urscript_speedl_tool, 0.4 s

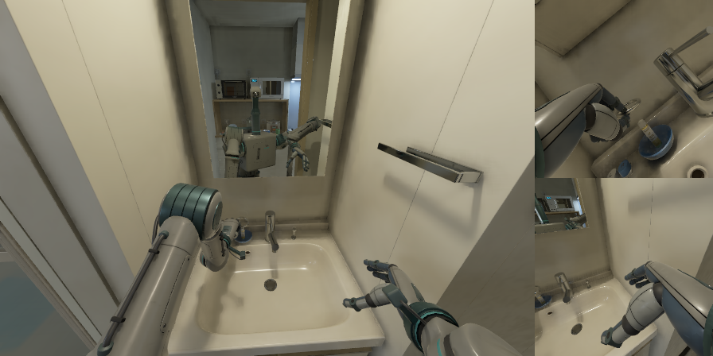R 208 380 263, -43 72 55, 70 -12 71, 93, tips 15 -10 122, 21 103 119, 4 105 123, -13 105 119, -28 101 98. L -135 552 634, 8 72 69, -9 70 -71, 0, tips 18 -52 117, 22 -67 123, 5 -29 83, -8 -26 81, -16 -28 72. Camera 651, 0 42 91, 100 0 0

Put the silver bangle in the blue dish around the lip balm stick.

speedl(in_tool([0.000, 0.000, 0.000, 0.00, 0.00, 0.00]), a=5) # right
rq_move(0) # right
set_thumb([0.000, 0.000, 0.000]) # right
set_index([0.000, 0.000, 0.000]) # right
set_middle([0.000, 0.000, 0.000]) # right
set_ring([0.000, 0.000, 0.000]) # right
set_little([0.000, 0.000, 0.000]) # right
speedl(in_tool([0.004, 0.004, 0.015, -0.02, 0.00, 0.00]), a=5) # left
rq_move(255) # left
set_thumb([0.000, 0.000, 0.000]) # left
set_index([0.000, 0.000, 0.000]) # left
set_middle([0.000, 0.000, 0.000]) # left
set_ring([0.000, 0.000, 0.000]) # left
set_little([0.000, 0.000, 0.000]) # left
